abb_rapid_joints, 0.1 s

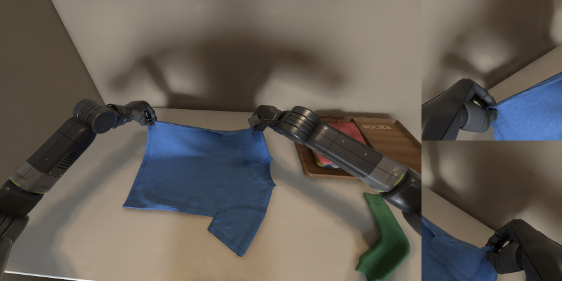R joints 67 37 -65 101 31 -59 60, 609 -99 892, 27 21 -94, 95 10 30, 0, tips 16 45 122, 22 59 126, 4 57 124, -12 52 122, -27 54 109. L joints 43 49 -30 100 46 -56 29, 601 278 892, 27 -20 -94, -95 7 -29, 0, tips 17 -47 121, 21 -59 126, 4 -54 124, -12 -51 122, -28 -53 109. Torso joints 241. Base. Head 6 41. Camera 121 9 1329, 68 7 -73, 10 -100 -1
T_ROB_R: MoveAbsJ [66.9,37.1,-65.4,100.8,30.8,-59.2,60.5], vmax, fine, tool0;
T_ROB_R: g_MoveTo 0.0;
T_ROB_R: Set_thumb [15.7,44.7,121.9];
T_ROB_R: Set_index [21.7,58.8,126.1];
T_ROB_R: Set_middle [4.0,57.0,124.3];
T_ROB_R: Set_ring [-12.0,52.4,122.0];
T_ROB_R: Set_little [-27.2,54.0,109.2];
T_ROB_L: MoveAbsJ [43.3,48.9,-30.0,100.4,45.9,-56.1,29.2], vmax, fine, tool0;
T_ROB_L: g_MoveTo 0.0;
T_ROB_L: Set_thumb [16.6,-47.1,121.3];
T_ROB_L: Set_index [20.6,-58.8,125.9];
T_ROB_L: Set_middle [4.4,-54.0,123.7];
T_ROB_L: Set_ring [-12.5,-51.3,121.8];
T_ROB_L: Set_little [-27.9,-53.1,109.3];
Set_torso [240.8];
Set_base [0.0,0.0,0.0];
Set_head [5.6,41.4];

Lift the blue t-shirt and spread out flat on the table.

T_ROB_R: MoveAbsJ [66.3,38.7,-64.6,105.7,29.2,-62.1,62.7], vmax, fine, tool0;
T_ROB_R: Set_thumb [17.4,61.3,114.4];
T_ROB_R: Set_index [20.1,42.9,119.8];
T_ROB_R: Set_middle [4.6,52.6,122.5];
T_ROB_R: Set_ring [-12.0,52.7,122.0];
T_ROB_R: Set_little [-27.1,54.0,109.2];
T_ROB_L: MoveAbsJ [41.1,51.2,-28.4,105.3,45.0,-57.0,32.3], vmax, fine, tool0;
T_ROB_L: Set_thumb [18.3,-62.3,114.0];
T_ROB_L: Set_index [20.6,-43.2,119.5];
T_ROB_L: Set_middle [4.1,-51.6,122.6];
T_ROB_L: Set_ring [-12.5,-51.2,121.8];
Set_base [-0.1,0.0,0.0];
Set_head [5.7,41.4];
